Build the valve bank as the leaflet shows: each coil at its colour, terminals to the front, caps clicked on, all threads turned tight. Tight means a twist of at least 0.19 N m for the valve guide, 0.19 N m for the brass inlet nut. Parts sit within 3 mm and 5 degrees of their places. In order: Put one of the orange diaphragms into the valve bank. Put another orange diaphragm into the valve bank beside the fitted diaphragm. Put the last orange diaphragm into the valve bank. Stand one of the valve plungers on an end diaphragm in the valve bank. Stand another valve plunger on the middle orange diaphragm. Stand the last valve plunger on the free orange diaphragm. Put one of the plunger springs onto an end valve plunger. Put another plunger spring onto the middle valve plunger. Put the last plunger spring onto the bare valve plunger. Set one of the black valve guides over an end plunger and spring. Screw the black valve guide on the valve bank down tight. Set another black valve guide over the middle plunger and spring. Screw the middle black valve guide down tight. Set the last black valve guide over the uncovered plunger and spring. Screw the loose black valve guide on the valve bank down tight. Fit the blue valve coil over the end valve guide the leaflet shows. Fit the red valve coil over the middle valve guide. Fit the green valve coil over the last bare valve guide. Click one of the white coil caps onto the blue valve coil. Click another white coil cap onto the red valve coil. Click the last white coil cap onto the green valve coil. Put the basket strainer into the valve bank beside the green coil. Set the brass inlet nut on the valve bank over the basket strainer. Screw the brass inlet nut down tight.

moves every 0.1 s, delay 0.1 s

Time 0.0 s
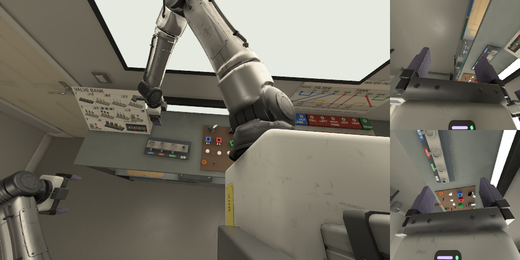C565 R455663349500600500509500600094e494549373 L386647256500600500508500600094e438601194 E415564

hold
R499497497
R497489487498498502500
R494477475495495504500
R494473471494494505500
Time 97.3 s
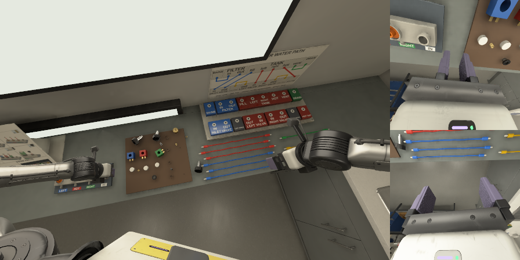C569 R577627271496600507595501532094e622520234 L400683265500600500599500513023e347575245 E512569

L567503507e528538544
L567503508
L568504506
L567504506
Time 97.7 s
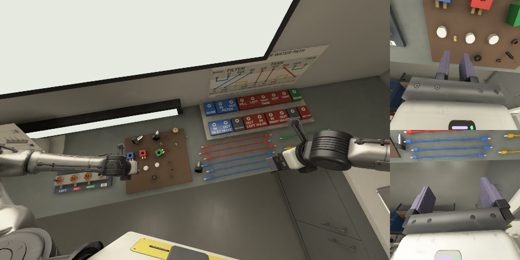C569 R577627271496600507595501532094e622520234 L428684268500600500599500513023e358591262 E512569

L567504507e549538537
L565505507e553533535
L562507507
L548509505
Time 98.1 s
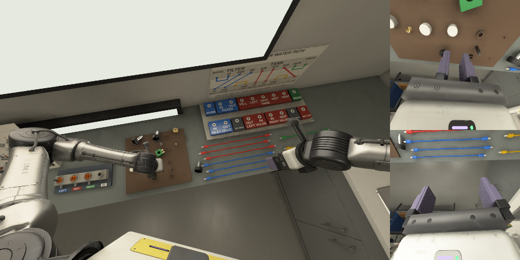C569 R577627271496600507595501532094e622520234 L456686270500600500599500513023e378607277 E512569

L533510502
L517508501
L509505501
L504502501
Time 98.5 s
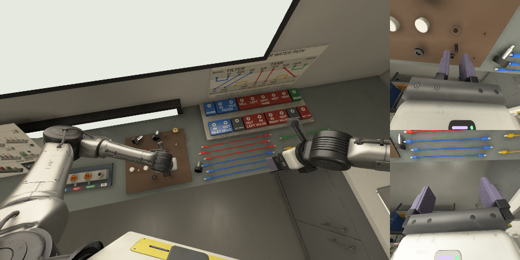C569 R577627271496600507595501532094e622520235 L468690271500600500599500513023e392615282 E512569

hold
hold
hold
L499511500
L499522499
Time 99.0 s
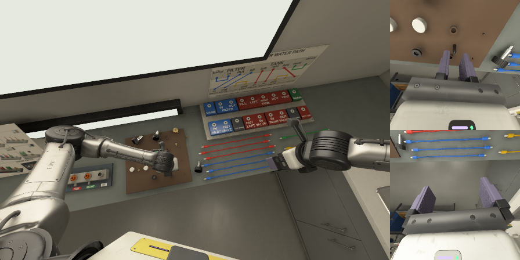C569 R577627271496600507595501532094e622520234 L469690271500600500599500513023e393616283 E512569

L500526499e506509497
L500522500e506507498
L500512501
hold
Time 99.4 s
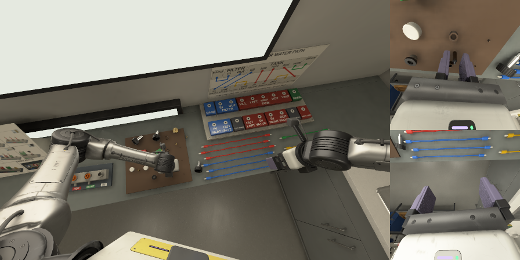C569 R577627271496600507595501532094e622520234 L469699271500600500599500513023e395619281 E512569

hold
L499500500500500500497
hold
hold
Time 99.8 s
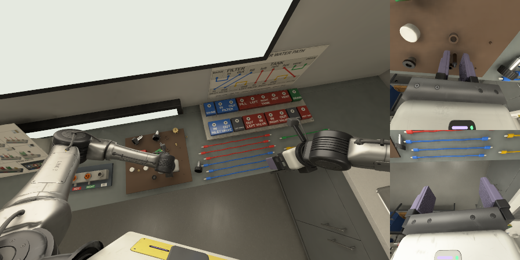C569 R577627271496600507595501532094e622520234 L469700271500600500599500513023e395620281 E512569

hold
hold
L500500500500500500497
hold
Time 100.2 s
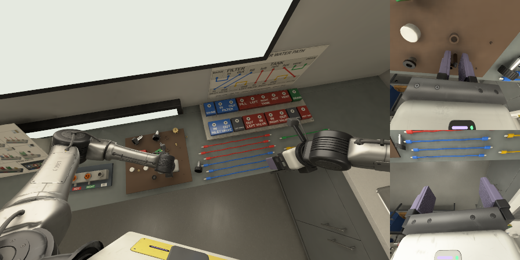C569 R577627271496600507595501532094e622520234 L469701271500600500599500513020e395620281 E512569

L501500500500500500497
hold
L500500500500500500497
hold
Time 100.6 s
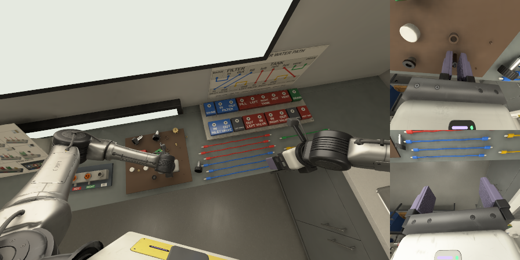C569 R577627271496600507595501532094e622520234 L469701271500600500599500513014e395620281 E512569

L500500500500500500497
L500500500
hold
hold
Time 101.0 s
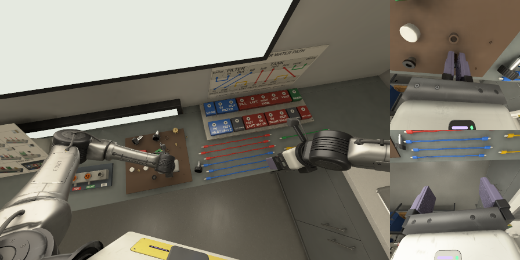C569 R577627271496600507595501532094e622520234 L469701271500600500599500513009e395620281 E512569

hold
L499489500
L494477500
L478471499
L460472497e461472492
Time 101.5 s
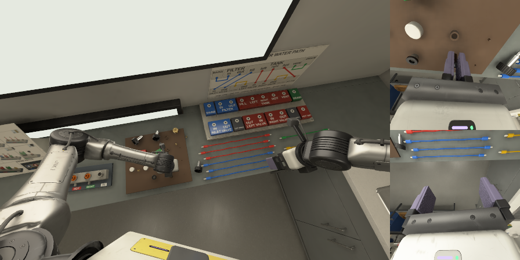C569 R577627271496600507595501532094e622520234 L468696271500600500599500513008e393618281 E512569

L445478495e451466484
L438485494e447464475
L435492493e448463468
L434495493
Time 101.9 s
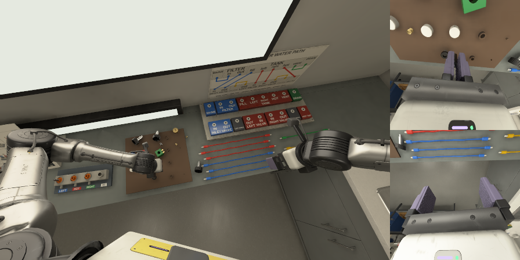C569 R577627271496600507595501532094e622520234 L451687270500600500599500513008e374605275 E512569

L434496494
L434496493
L433497493
L434497494
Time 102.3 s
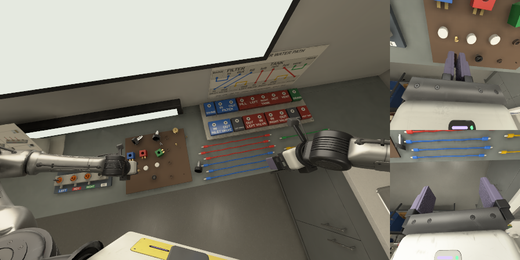C569 R577627271496600507595501532094e622520234 L420685267500600500599500513008e356589259 E512569

L434497494
L434496494
L434496494
L435496494
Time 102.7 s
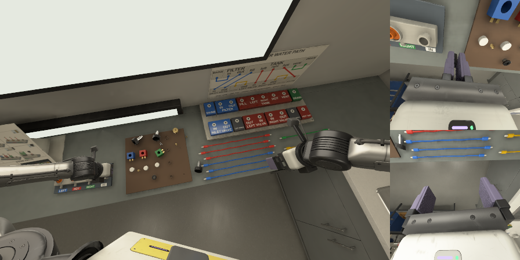C569 R577627271496600507595501532094e622520234 L393683264500600500599500513008e346573243 E512569

L435497494
L435498494e495481479
L436501494
L441504495
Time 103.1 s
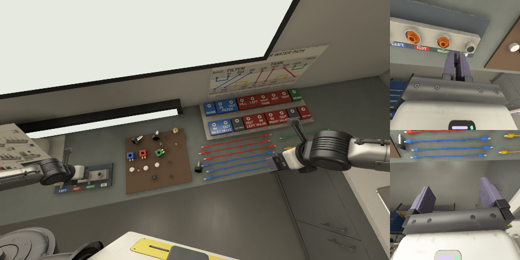C569 R577627271496600507595501532094e622520234 L366682262500600500599500513008e344563233 E512569

L456508496
L473510498
L487509499
L492506499
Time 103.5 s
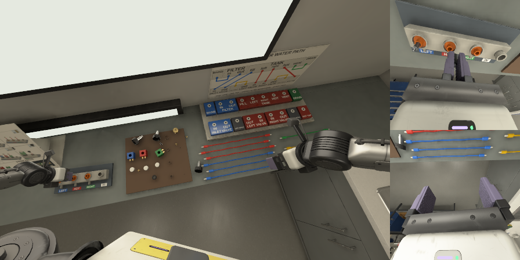C569 R577627271496600507595501532094e622520234 L347685261500600500599500513008e343562232 E512569

L495503499
hold
L500501500
hold
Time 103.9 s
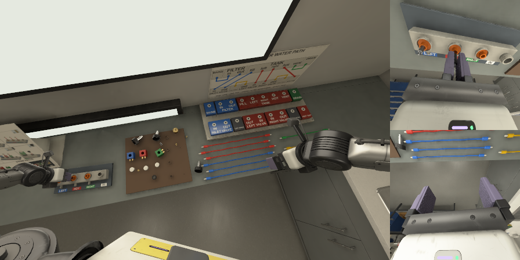C569 R577627271496600507595501532094e622520234 L345686260500600500599500513008e344563233 E512569

L500500500
hold
L500500500
L500502500
L500504499
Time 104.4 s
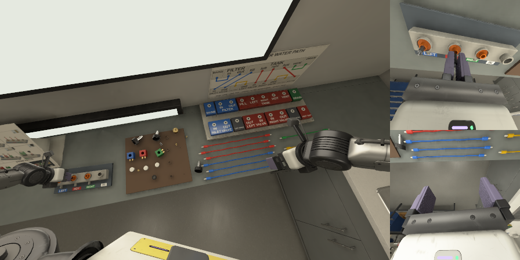C569 R577627271496600507595501532094e622520234 L345687260500600500599500513008e344563234 E512569

L501505499
L501505499
L500505500
L500505500
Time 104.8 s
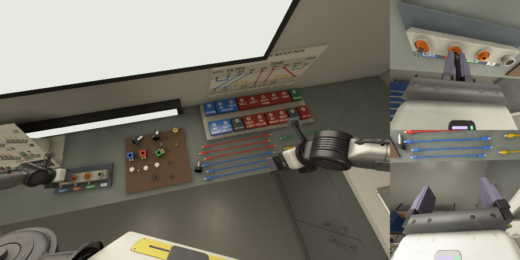C569 R577627271496600507595501532094e622520234 L345689260500600500599500513008e344565235 E512569

L500505500
L499505500
L499505501
L500505501
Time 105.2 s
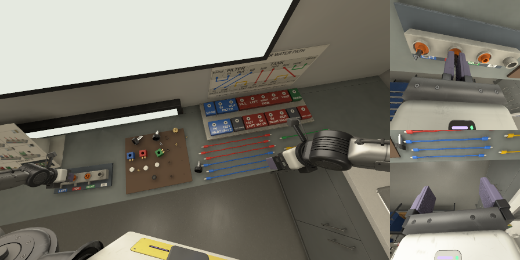C569 R577627271496600507595501532094e622520234 L345691260500600500599500513008e344566236 E512569

hold
hold
hold
L500500500500500500510
hold
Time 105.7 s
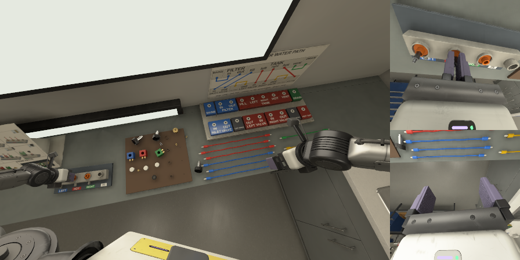C569 R577627271496600507595501532094e622520234 L345692260500600500599500513008e344567237 E512569

hold
hold
hold
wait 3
L500488500
